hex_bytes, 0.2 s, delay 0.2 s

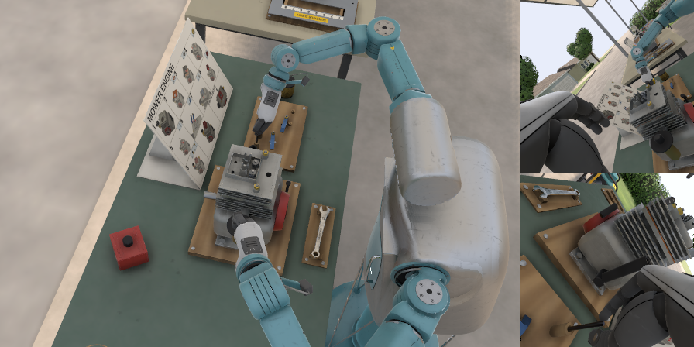R 109 1292 1098, -26 97 5, -20 0 -98, 6, tips 15 32 124, 15 62 125, 6 44 74. L 62 1041 565, -8 94 33, 22 34 -91, 82, tips 15 2 125, 21 -96 126, 4 -96 125. Base. Camera 2169, 7 81 58, 100 -9 0

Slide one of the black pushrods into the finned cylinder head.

800800800800800800FFF7FB8118008007DA801800800800800800800800800800244800800800800800800800800800800800800
